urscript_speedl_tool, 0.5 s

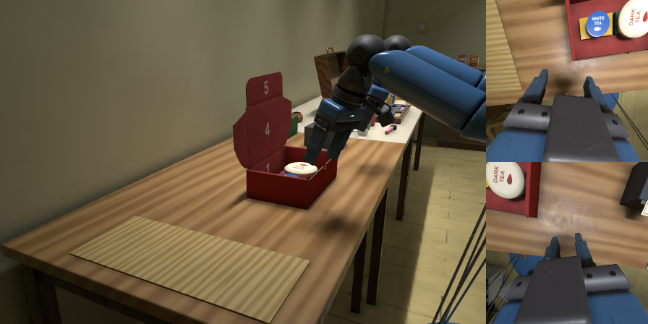R 339 257 1118, -31 94 16, 15 -12 98, 32. L 167 252 803, -30 94 16, 72 12 68, 72. Base. Camera 396, -1 31 95, 100 2 0

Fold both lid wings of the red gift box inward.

speedl(in_tool([0.082, 0.021, -0.021, 0.16, 0.15, -0.38]), a=5) # right
rq_move(160) # right
speedl(in_tool([0.067, -0.059, -0.020, -0.16, 0.16, 0.41]), a=5) # left
rq_move(69) # left
set_base([0.001, 0.000, 0.000])
